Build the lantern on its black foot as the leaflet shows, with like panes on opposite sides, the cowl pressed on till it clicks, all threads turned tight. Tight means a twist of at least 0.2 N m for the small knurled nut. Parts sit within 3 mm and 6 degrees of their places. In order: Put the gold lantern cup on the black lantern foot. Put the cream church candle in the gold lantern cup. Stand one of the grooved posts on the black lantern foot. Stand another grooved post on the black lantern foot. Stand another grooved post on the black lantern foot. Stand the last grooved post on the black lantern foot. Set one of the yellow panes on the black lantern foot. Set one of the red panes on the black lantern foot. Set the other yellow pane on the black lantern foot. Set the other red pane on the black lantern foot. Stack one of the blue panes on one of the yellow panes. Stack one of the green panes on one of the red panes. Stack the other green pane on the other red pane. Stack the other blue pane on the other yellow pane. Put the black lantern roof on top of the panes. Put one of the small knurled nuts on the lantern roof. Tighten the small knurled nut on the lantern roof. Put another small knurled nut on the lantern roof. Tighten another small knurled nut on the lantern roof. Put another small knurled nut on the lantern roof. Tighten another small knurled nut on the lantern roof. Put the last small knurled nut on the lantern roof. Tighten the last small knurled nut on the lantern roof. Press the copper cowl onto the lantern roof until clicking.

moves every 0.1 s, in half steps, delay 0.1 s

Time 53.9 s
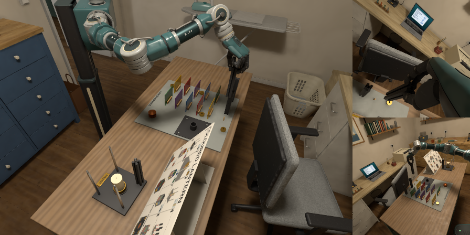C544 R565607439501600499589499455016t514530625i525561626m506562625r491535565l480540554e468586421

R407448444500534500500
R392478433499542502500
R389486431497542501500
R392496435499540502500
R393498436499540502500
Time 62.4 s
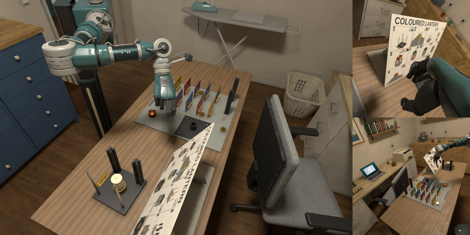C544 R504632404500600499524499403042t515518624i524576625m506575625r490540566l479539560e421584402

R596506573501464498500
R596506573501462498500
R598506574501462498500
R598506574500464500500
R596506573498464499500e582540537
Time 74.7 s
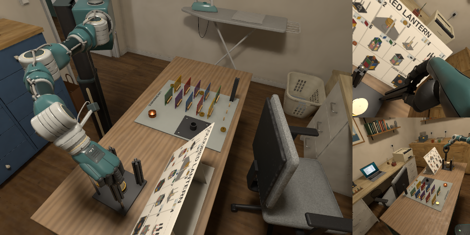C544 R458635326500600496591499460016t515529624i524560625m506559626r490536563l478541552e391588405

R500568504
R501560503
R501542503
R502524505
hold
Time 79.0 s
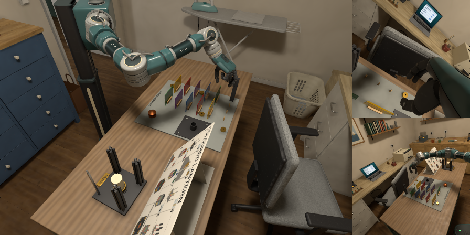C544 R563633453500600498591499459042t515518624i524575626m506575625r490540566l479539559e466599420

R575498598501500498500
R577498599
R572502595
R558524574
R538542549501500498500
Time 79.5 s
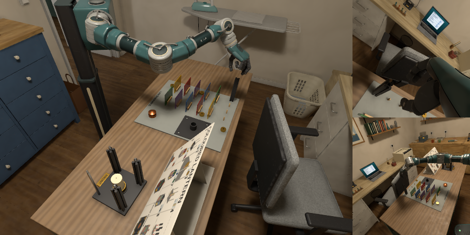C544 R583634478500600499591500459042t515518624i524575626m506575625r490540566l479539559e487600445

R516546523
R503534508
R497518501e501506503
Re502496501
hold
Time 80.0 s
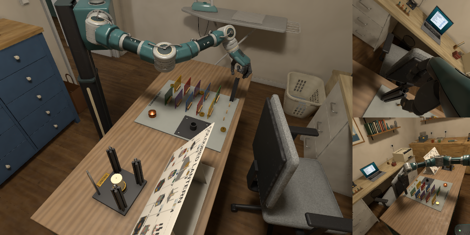C544 R587643483500600499591499459042t515518624i524575626m506575625r490540566l479539559e491603452

hold
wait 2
R496498500
R494498499
hold
hold
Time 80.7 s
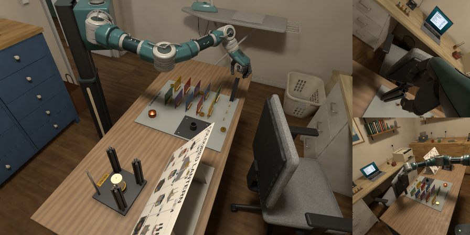C544 R587642482501600499591499459042t515518624i524575626m506575625r490540566l479539559e491603452

hold
R496508503t500505500i500495500m500495500
R498518504499498502500i500494500
R498530504t500505500i500494500m500495500
R496534503t500504500i500494500m500495500
R497530501t500504500i500494500m500495500
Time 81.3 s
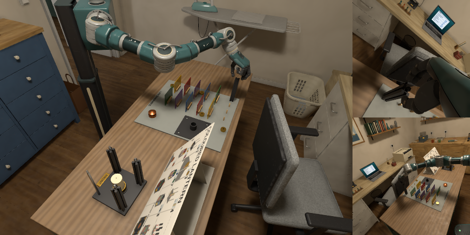C544 R587646483500600499592500460033t515522624i524570626m506571625r490540566l479539559e491604452

R497522501t500504500i500494500m500495500
R496512503t500504500i500494500m500495500
Rt500504500i500494500m500495500
Rt500505500i500494500m500495500
Rt500499500i500499499m500495500
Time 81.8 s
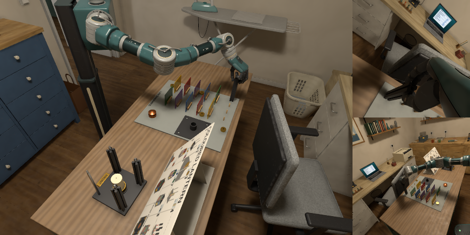C544 R587652483500600499592500460020t515527625i524562626m506563626r490540566l479539559e490607452

R497498501t500502500i500497499m500499500
Rt501512497i499493498m500496498r500501499l500501499
Rt502523493i498489497m500493496r500500497l500500498
Rt503529490i497486495m500489494l501500497
Rt503527490i497485494r500500497l501500497
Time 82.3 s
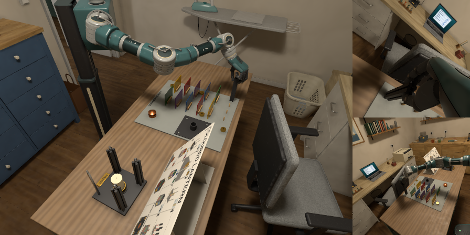C544 R587652483500600499592500460017t515528625i524560626m506560625r490540565l479539558e490607452

Ri497484494m499488494r500500497
Rm499489495r500497500l500500498
hold
Ri498487496
Rr500498502
Rr500498502
Ri497486495m499488495r500498502
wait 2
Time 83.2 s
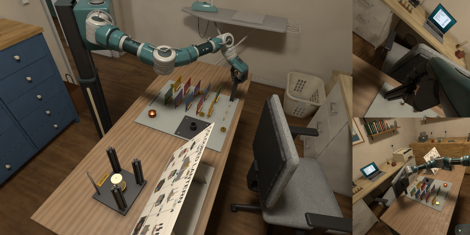C544 R587652483500600499592500460016t515529624i525560626m506560625r491535565l479539554e490607452

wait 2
R496486503
R496468503
R494440499
R489418495
R478406485
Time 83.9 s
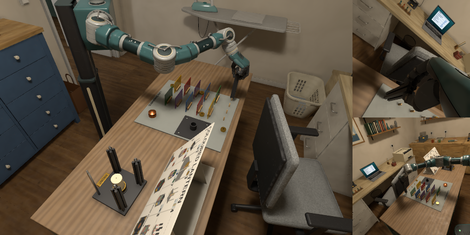C544 R586643482500600499592500460016t515529624i525560626m506560625r491535565l479539554e490605452

R465404472e486460464
R446418454e470464441
R430436438
R418458425500502500500
R412472420
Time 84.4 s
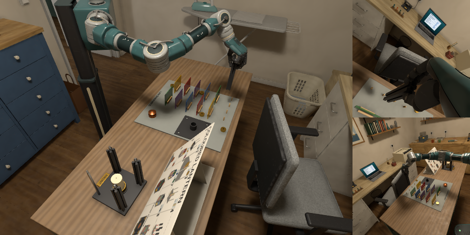C544 R574623471500600499592499460016t515529624i525560626m506560626r491535565l479539554e484596439

R407482417
R407486417
R407486417
R408486418499502502500
R409484416
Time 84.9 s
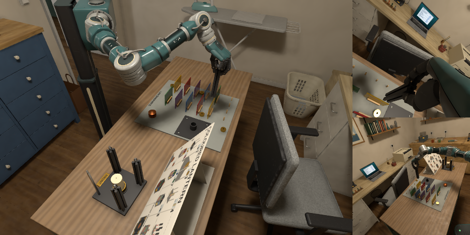C544 R550619448501600499591499459016t515529624i525560626m506560626r491535565l479539554e462595417

R407486416
R407486417
R408486418
R410484419
R408484418
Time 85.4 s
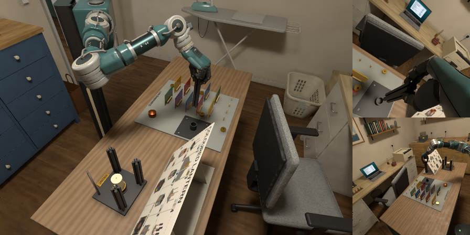C544 R526615425501600499591499458016t515529624i525560626m506560626r491535565l479539554e433590404

R408484418499502502500e382482492
R408484418
R410484419
R411484417
R411484417
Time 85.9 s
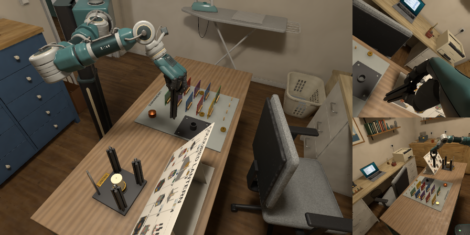C544 R502612403500600499591500458016t515529624i525560626m506560626r491535565l479539554e402585403

R408484418
R410484419500502500500e424512524
R411484417
R411484417
R411484417
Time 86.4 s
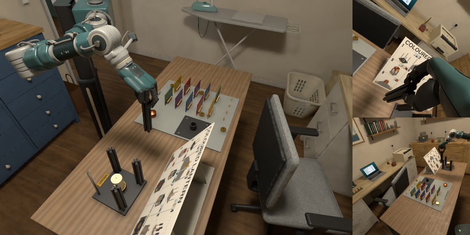C544 R477608380501600499590499457016t515529624i525560626m506560626r491535565l479539554e380585409

R413484418
R413484418
R413484418498502499500
R413484418
R415484419
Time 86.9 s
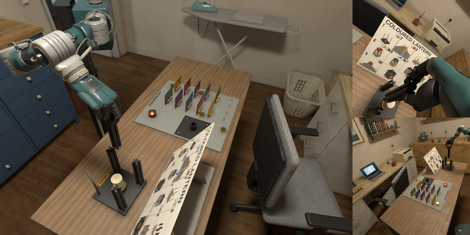C544 R453604357501600499590498456016t515529624i525560626m506560626r491535565l479539554e371587413

R416486422
R426496431
R442506445
R470518470
R491522491
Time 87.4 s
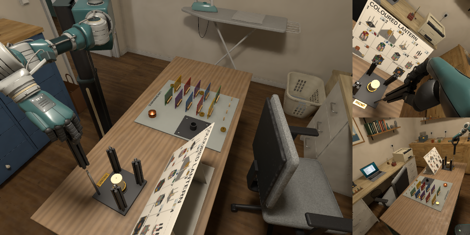C544 R433604339501600499590498456016t515529624i525560626m506560626r491535565l479539554e372587413

R501514503
R502504505
hold
hold
hold
hold
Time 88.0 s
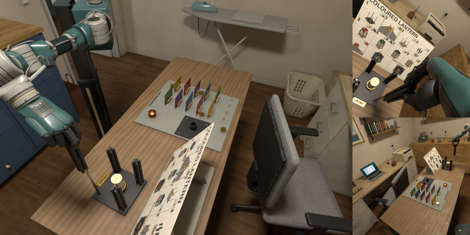C544 R433607338501600498590498456016t515529624i525560626m506560626r491535565l479539554e371588413

R505498504
R509498504
hold
hold
hold
R505502504501502498500
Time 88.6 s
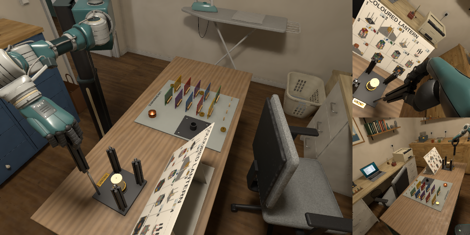C544 R434607338501600498590499456016t515529624i525560626m506560626r491535565l479539554e372588413

R508508506
R508510506500502500500
R505512504
R503510504
R503508504
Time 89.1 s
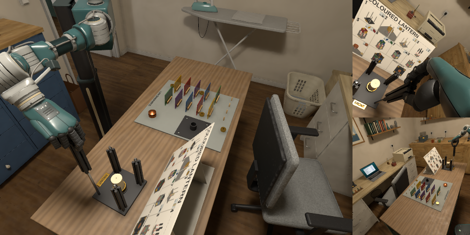C544 R434609339501600499589498455016t515529624i525560626m506560626r491535565l479539554e371590413

R503504504
hold
hold
R500508504
R498518504501500498500
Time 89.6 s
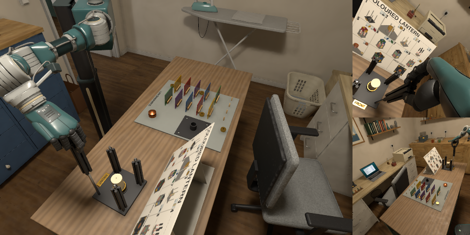C544 R435611338501600499589498455016t515529624i525560626m506560626r491535565l479539554e371590413

R497532501500500496500
R497544501
R499558502501500498500
R501566503
R503570504
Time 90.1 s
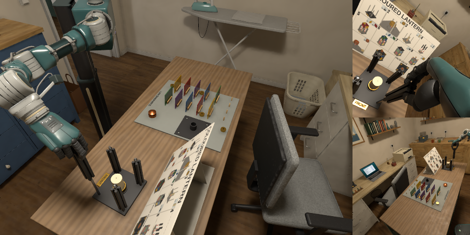C544 R434621338504600499589497455016t515529624i525560626m506560626r491535565l479539554e369596415

R503572504
R503574504
R503572504
R503566504
R501560503
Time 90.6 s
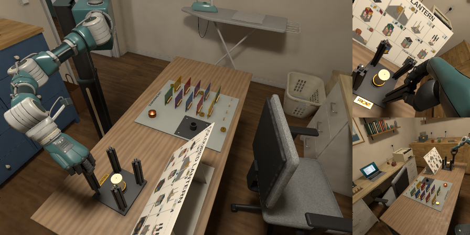C544 R434641338504600500589497455016t515529624i525560626m506560626r491535565l479539554e367605417

R501542503
R503524504
R503510504
hold
hold
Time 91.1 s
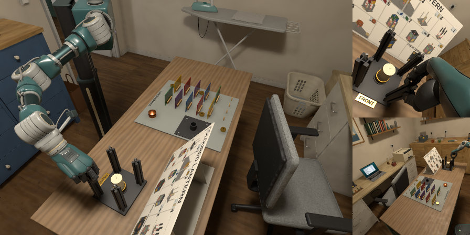C544 R434651338504600499589496455016t515529624i525560626m506560625r491535565l479539554e368610418

Rt501513497i498493498m500494498r500499501
R501498503t500501500i500500501m500499500r500500501
Rt500499500i500501500m500501500r500500499
R501496503t500499500i500502500m500502500r500501499
R501486503t500499499i500502499m500502499
R502470505t500498499i500503499m500503499
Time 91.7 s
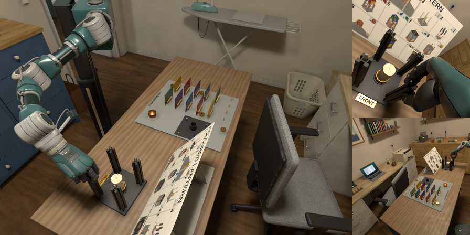C544 R434651338503600500589497455020t515527625i525562627m506562626r491535565l479539554e368610418

R504450506t500492500i500510499m500508500r500502500l500500502
R505436509t500493500i499510499m500508500
R517426519t500496500i499507499
R534430536t500501500i499502500r500502500l500500502
R558456559499500502500
